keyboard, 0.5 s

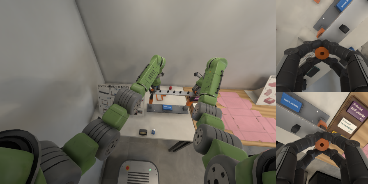R 455 590 480, 1 100 0, 88 -1 47, 0, tips 19 -7 146, 18 8 145, -18 7 146, -18 -6 146. L 115 592 504, 0 100 0, 59 0 -81, 0, tips 19 7 145, 18 -8 146, -18 -6 145, -18 7 146. Base. Camera 1667, 0 77 63, 100 0 0

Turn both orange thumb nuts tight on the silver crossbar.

R> a1 r1 s2 thumb 1 -2 1 index -1 0 0 middle -1 3 1 ring -1 -1 0 L> r1 s1 thumb 0 2 1 index 0 -2 1 middle 0 -2 0 ring 0 2 1
